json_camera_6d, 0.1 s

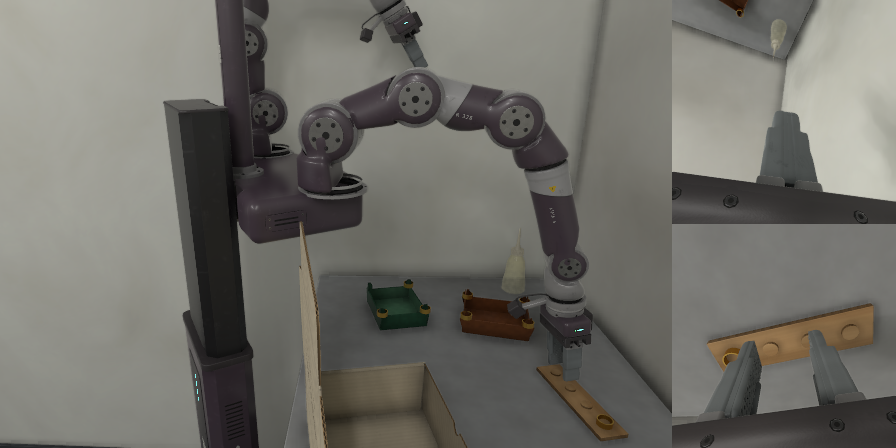R 440 274 928, 13 94 32, -8 -31 95, 44. L 210 -397 1193, 53 78 35, -13 -33 93, 0. Base. Camera 658, -1 -94 -33
{"right": {"position": [0.440, 0.274, 0.928], "rotation": [-0.988, 0.151, -0.039, -0.085, -0.308, 0.948], "gripper": 0.044}, "left": {"position": [0.210, -0.397, 1.193], "rotation": [-0.840, 0.538, 0.070, -0.133, -0.330, 0.935], "gripper": 0.000}, "base": [0.000, 0.000, 0.000]}

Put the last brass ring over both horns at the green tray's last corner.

{"right": {"position": [0.468, 0.301, 0.897], "rotation": [-0.991, 0.134, 0.026, -0.015, -0.300, 0.954], "gripper": 0.044}, "left": {"position": [0.210, -0.397, 1.193], "rotation": [-0.840, 0.538, 0.070, -0.134, -0.330, 0.934], "gripper": 0.000}, "base": [0.000, 0.000, 0.000]}
